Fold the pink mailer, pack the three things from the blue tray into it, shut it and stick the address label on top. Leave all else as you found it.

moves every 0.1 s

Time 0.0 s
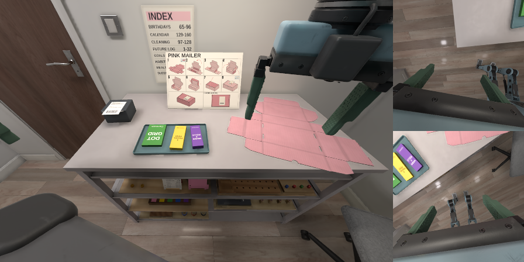C542 R538533294499600501595501468110e599498252 L379555310501600500594500467110e362503234

hold
B501499500
B503495500
B507491500
B511486499
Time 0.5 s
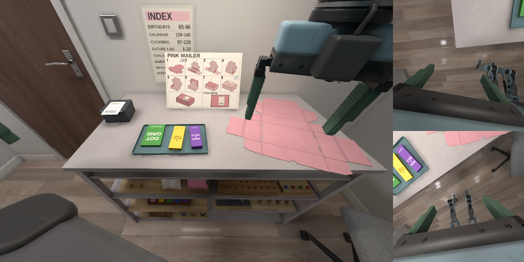C542 R538533294500600501595501468110e600498252 L379555310501600500594499467110e363503235

B514481499
B517477499
B520474499
B522471499
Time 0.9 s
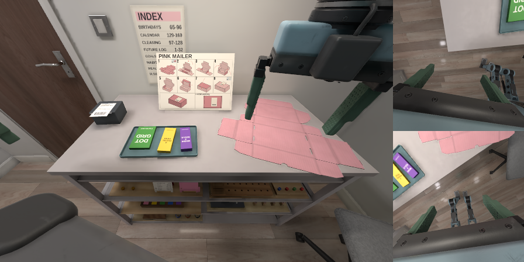C542 R538533295499600501595501468110e599498252 L379555310501600500594499467110e363503235

B524468499
B526465499
B527464499
B528463499
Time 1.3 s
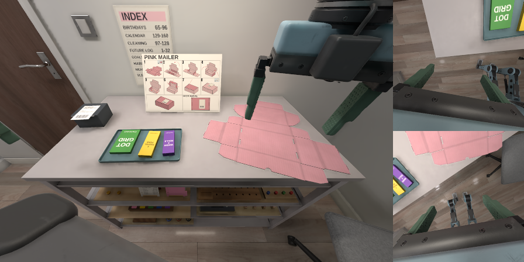C542 R538533294499600501595501468110e602498252 L379555310501600500594499467110e365503235

B528462499
B528462499
B528463499
B528464499
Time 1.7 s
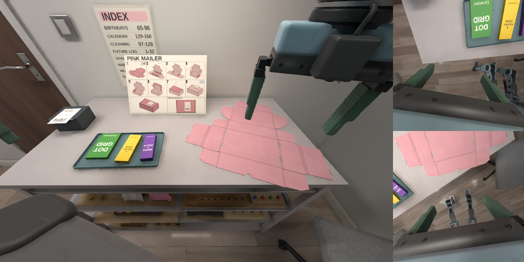C542 R538533295499600501595501468110e599498252 L379555310501600500594500467110e362503234

B526465499
B524468499
B522471499
B520474499
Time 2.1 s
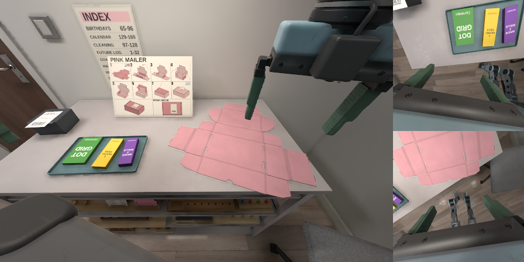C542 R538533295499600501595501468110e599498252 L379555310500600500594500467110e362503234

B517477499
B513481499
B510486499
B507491500
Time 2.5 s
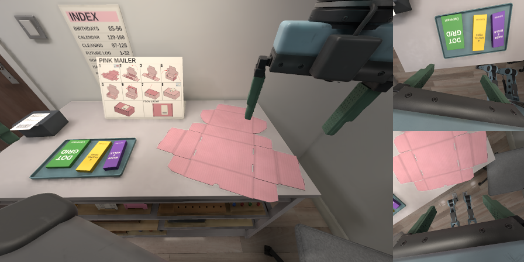C542 R538533295499600501595501468110e599498252 L379555310500600500594500467110e362503234

B504496500
hold
hold
hold
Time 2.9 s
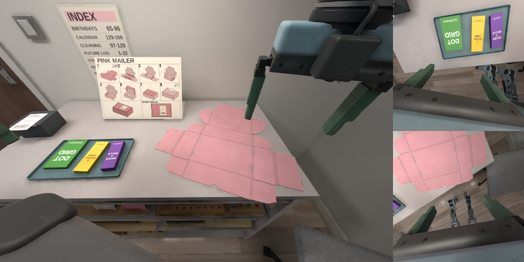C542 R538533294499600501595501468110e599498252 L379555310501600500594499467110e363503234

hold
hold
hold
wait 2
L500501501
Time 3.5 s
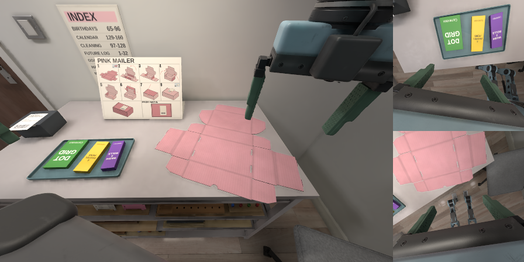C542 R538533294499600501595501468110e599498252 L379555310501600500594499467110e362503234

L501503503500500499500
L502505505501499497500e496508504
L503508507501499496500e494512505
L504510510501499495500e493515509
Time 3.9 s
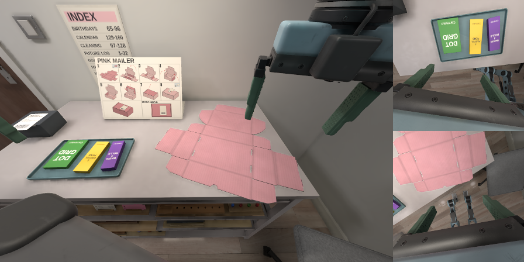C542 R538533294499600501595501468110e599498252 L380557312505600501595496468110e361506236

L507513513501499495500e492519511
L509515515502498494500e491523513
L512516518502498492500e491526516
L515517521502499492500e492528520
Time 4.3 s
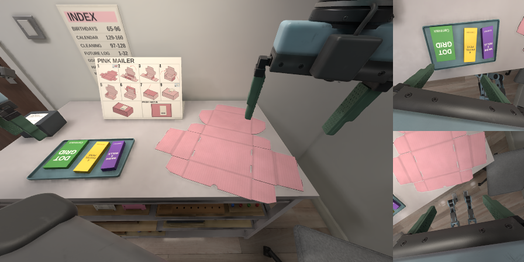C542 R538533295499600501595501468110e599498252 L384564319515599504595486470110e357516242

L519519523501499492500e494529524
L524518526501499491500e496531526
L528518528501500491500e499531530
L533517529501500491500e502530532
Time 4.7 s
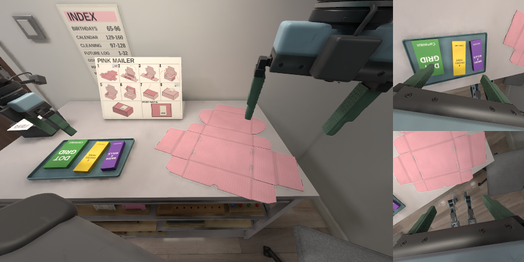C542 R538533294499600501595501468110e599498252 L393571329527596505593476471110e356529253

L539515531501500491500e506528536
L544512531501501492500e510526540
L548510531501502493500
L552506530501503493500
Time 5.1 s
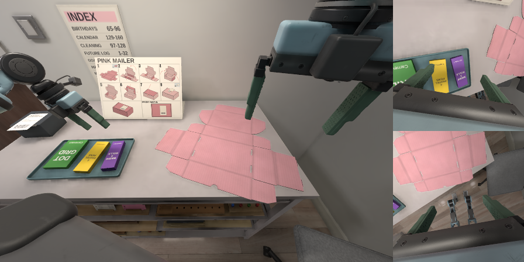C542 R538533294499600501595501468110e599498252 L414577343539592505588464469110e360540270

L556503528501503494500e522518543
L558500526501503496500e526511542
L557498522500503499500e529504541
L554499517498502502500e533504540
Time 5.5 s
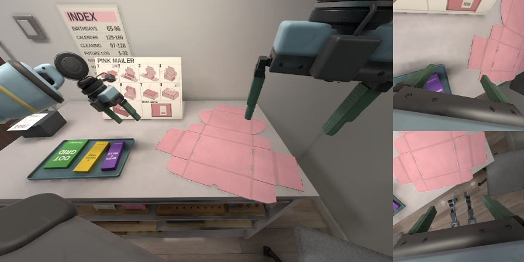C542 R538533294499600501595501468110e599498252 L438577354543590502585460465110e371546288

L549498514497501504500e535499538
L547497511497500506500e536496534
L545494509499500507500e537494531
L543491507500500508500e538491528
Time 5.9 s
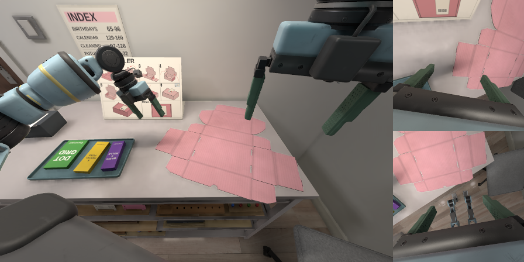C542 R538533295499600501595501468110e599498252 L458576358535594499588466466110e387545304

L541491505501500508500e536486524
L538489504502499508500e536485521
L533488503502499508500e534486517
L530489502503499508500e531485513
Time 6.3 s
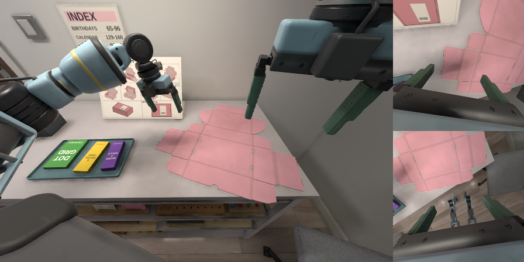C542 R538533294499600501595501468110e599498252 L474571360523597500592478467110e402539313

L526490501503499507500e529486511
L523489500503499506500e525486508
L519492500503498505500
L515493500503499504500
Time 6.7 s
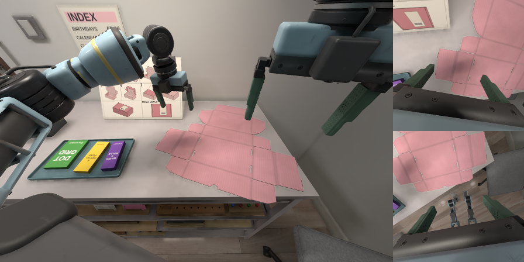C542 R538533295499600501595501468110e599498252 L483568360515599504594487467110e413534316

L511494500502499503500
L507496500502499502500
L503498500
hold
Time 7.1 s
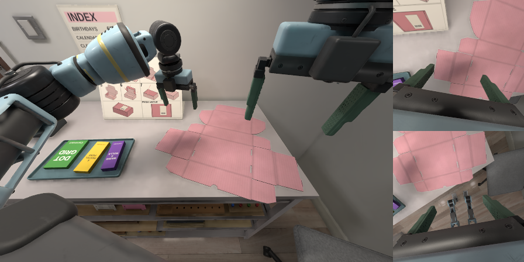C542 R538533295499600501595501468110e599498252 L486566360512599507594491468110e417532317

L500500500
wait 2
R514515519501500500460 L512520516500501501460
R527530539503500501500 L523541531e533514508
R535538549503500502500 L527555534e536519507
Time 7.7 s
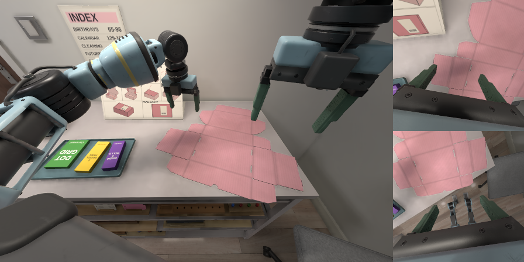C542 R543539303499600502595502468090e602503254 L491574366511599507594492467091e424535319

R535536548503500501500 L522553529
R533535546504500501500 L514544520
R532537545504500501500e502523510 L508535512
R532539544504501501500 L505519506
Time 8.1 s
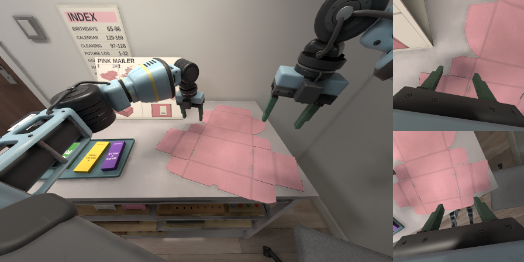C542 R558555322496600507595506468070e604514257 L498593375511599507594491468070e434543320

R530543543504500500500 L502507502
R527547539503500500500
R524551535502500500500 L500500500
R521554530502500500500
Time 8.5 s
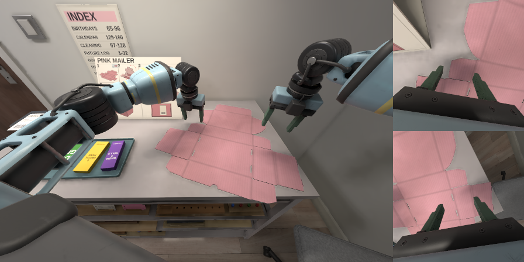C542 R569574339496599510594507468070e602525263 L498595376511599507594492468070e435544320

R518554526502500500500
R514544521502500500500
R510532515502500500500
R505517508
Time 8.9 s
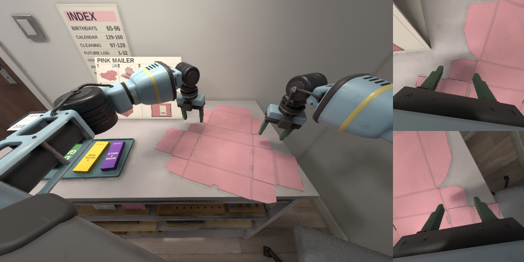C542 R576593348495599512594508468070e598536267 L498595376511599507594492468070e435544320

hold
hold
hold
R496511498 L501509496
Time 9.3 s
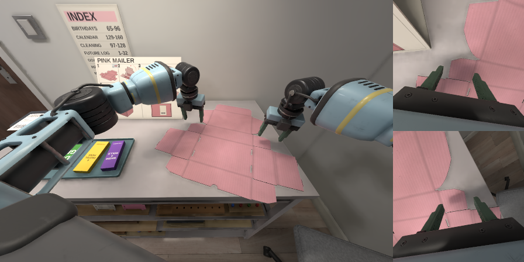C542 R576595349496599513594508468070e598537267 L498595375511599507594491468070e435544320

R493522497 L502518492
R494523498 L502519493
R497516500 L501514497
R499508500 L501512499
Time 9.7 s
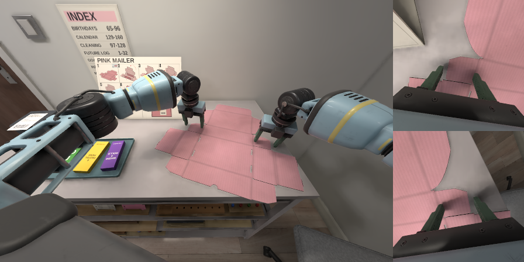C542 R574603348496599513594508468070e598541268 L499602373511599507594492468070e434547320

L501511499
R500502500 Le501499500
L500502500
hold
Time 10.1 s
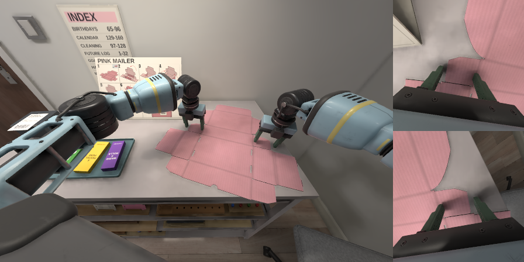C542 R574603348496599513594508468070e598542268 L499605373511599507594492468070e434548320

hold
L500501501
L500503501
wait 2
R499501500 L501502500
R498500500 L503500500
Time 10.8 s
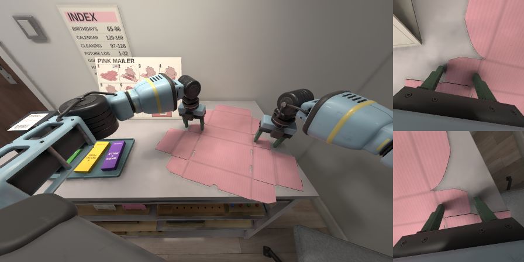C542 R574603348496599513594508468070e598542268 L499605373511599507594492468070e434549320

R495500501 L505500499
R492500502 L508500498
R492500503 L507500497
R494500503 L506500498
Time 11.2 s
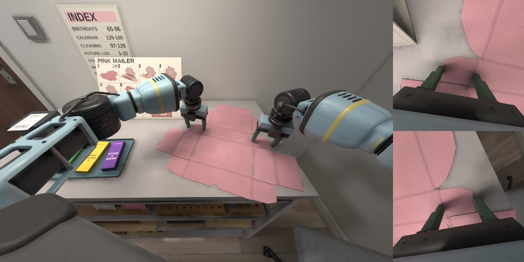C542 R572603349496599512594508468070e596542269 L501605372511599507594492468070e436549320

hold
hold
L504500498
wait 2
R496498501 L504498498
R496496501 L504496498
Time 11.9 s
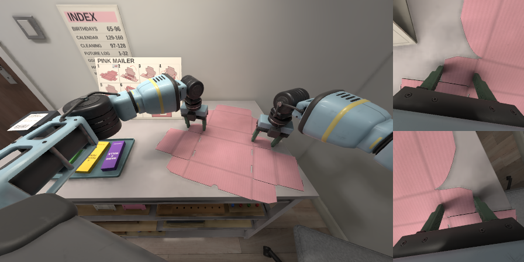C542 R572603349497599512594507467071e596542269 L501605372510599508595493468071e436549320

R495493501 L505493498
R495490501501499502500 L505490498
R493486502501499504500 L506487497499501497500
R492483502502500505500 L508484497498501495500
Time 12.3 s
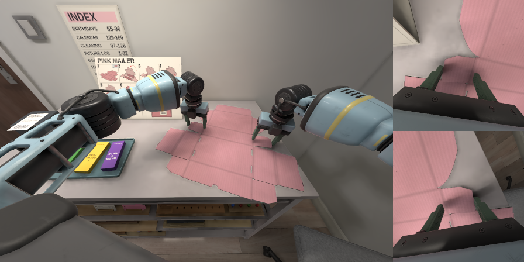C542 R571600349495599512594508468071e596540269 L502601372511599507594492468071e436547320

R490481503503500507500 L510482496497500493500
R488481504503500508500 L512482496497500492500
R487483504503500509500e503495499 L513483495497501491500
R488485504503499510500e504495498 L512486495497501490500
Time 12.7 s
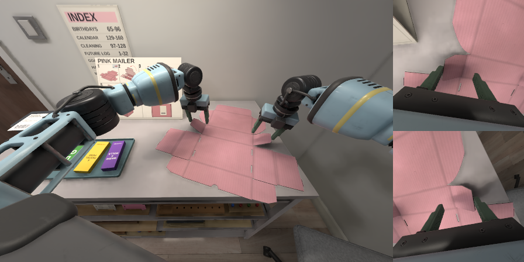C542 R568591350487598516593518468071e598537268 L505592371520598504593483468071e435545320

R491491503 L509493497
R497497501 L503498499
R510502497 L491502503499500498500
R521507493501500502500 L480507507499500498500e483502499
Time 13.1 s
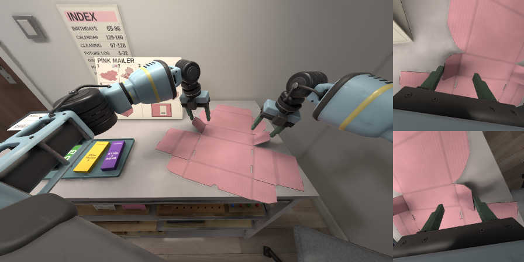C542 R568589350481597517592523469070e600536266 L505590371525597502592477468070e433545320

R521519493502501506500 L479520507498500495500e480510498
R514530495503501509500 L486530504497500492500
R507524498502500506500 L493525502497500493500
hold
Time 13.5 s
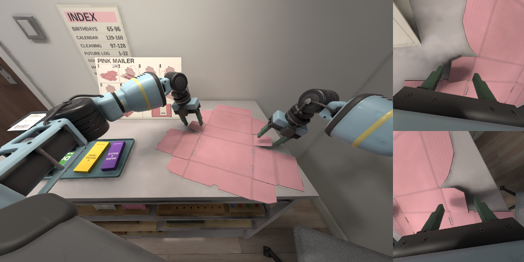C542 R575599348473594520590532469070e607543262 L498600373533594499590468470070e426551319

R499499500
hold
L502500500
R495500502500500501500 L507500498
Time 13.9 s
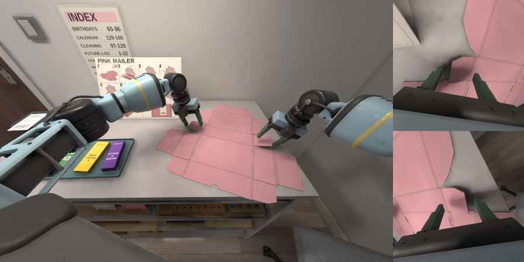C542 R575598348473594520590532470070e607543262 L499600373534594499589467470070e426551319

R491497504500500502500 L512497496500500499500
R489491504501500503500 L512491496499500497500
R490485504 L510485497
R488483504 L512483496500500500500
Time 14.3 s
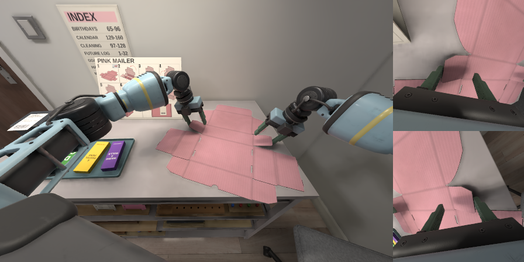C542 R571595349470593521589535470070e605542263 L503596372536593498589465470070e428550319

R484484505499500498500 L517484494501500502500
R480488507498500495500 L520488493502500505500
R478491508497500492490 L521492493503500508490
R478494508497500491500 L522494493503500509500
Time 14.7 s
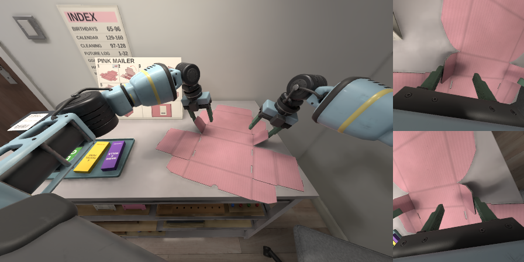C542 R564589352477596519591528469069e598538268 L510591369529596501591473469065e435546320

R478497507498500492481 L522497492502500507485e526489500
R479502507499500494500 L521501493502500506500
R480506507499500496490 L520505494502500504490
R482510507499500499500 L519509494501500501500
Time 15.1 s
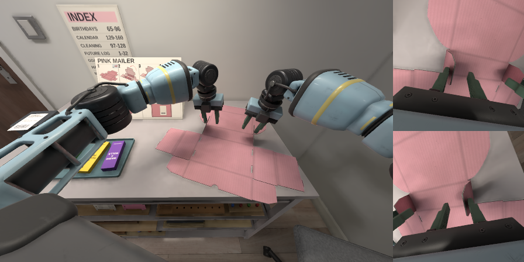C542 R555590355486598516593518468040e587536273 L519591366520598504593482469040e446543320

R483512506501500503492 L517512494499501497492
R486515504503500506500 L513515496498500494500
R490516503503500508492 L510517497497500492492
R495518502503500509500 L506519498497500491500
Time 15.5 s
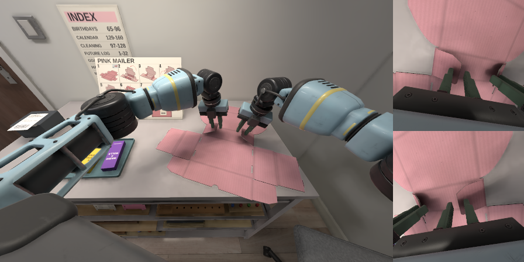C542 R549595357479596518591526469024e585541274 L525597364527596501592475469024e448548319

R498517501503500509500 L503518499497501491500
R500511500 L500511500498500494500
R501503500 L499502500500500499508
R503492499499500497500 L498493500502500505500
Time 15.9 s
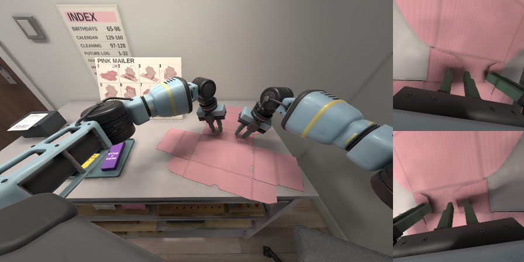C542 R548600357471594521589534470024e588545273 L526601364535594499589466469031e445552319

R506484496497500492540 L496486502503500509503
R500476485495500486540 L494480506504500512500
R489474472494500483540 L488481510505499514490
R481483464494500484540 L480485514507499513500e506480500
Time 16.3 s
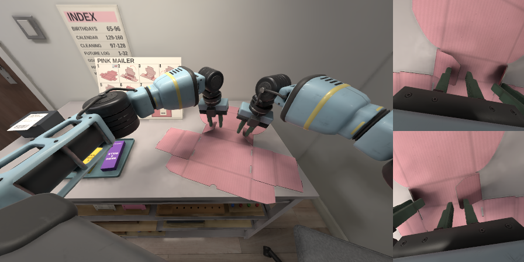C542 R547591351488598515593516468025e587536273 L523594366519598504593483468032e450545319

R477496460494500486540e496480499 L473490517508499511490e494484501
R476508459494500491540e499488499 L473497516507500508500
R477514460495500495540 L478502512506500506500
R482522464496500499540 L488503506504500504500
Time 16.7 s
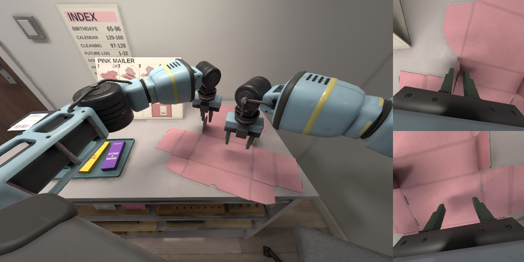C542 R538593333503600507595499468072e587530272 L512593372506599515595499468022e447541320

R487525470497500500538
R493524482
R496520493 L500501500
R499515499
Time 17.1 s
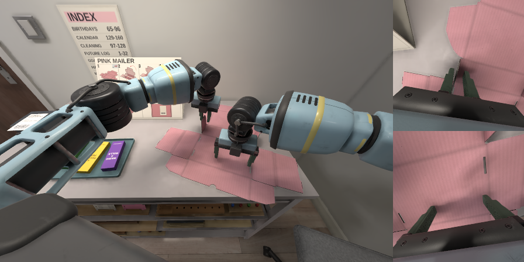C542 R534603325503600505595498468110e589534272 L511593373505599516595501468022e446541320

R500511501
R501509500
R501509500
hold
